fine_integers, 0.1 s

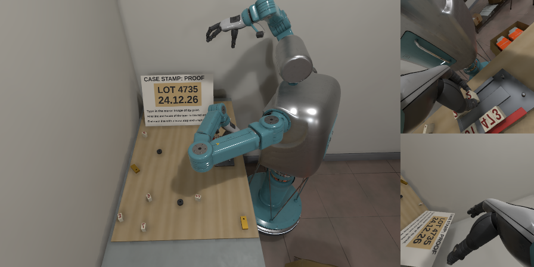R 444 67 523, 44 -12 -89, 76 58 30, 96, tips 15 -12 123, 21 106 124, 4 106 125. L 289 196 73, 14 9 -99, 80 58 17, 11, tips 15 -28 125, 16 -63 126, 6 -45 66. Base. Camera -25 899 925, 40 -57 -72, -82 -57 -1
44377,6652,52303,12607,23623,1404,9600,1503,-1203,12307,2121,10565,12424,404,10634,12532,28894,19592,7303,13811,27162,2191,1079,1539,-2813,12459,1559,-6318,12578,644,-4465,6606,0,0,0

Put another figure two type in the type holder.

44410,6599,52280,12609,23623,1404,9600,1500,-1198,12309,2123,10560,12426,403,10630,12534,28923,19495,6203,13822,27159,2182,0,1598,-3325,12309,1641,-5785,12363,641,-4464,6592,3,-2,-1
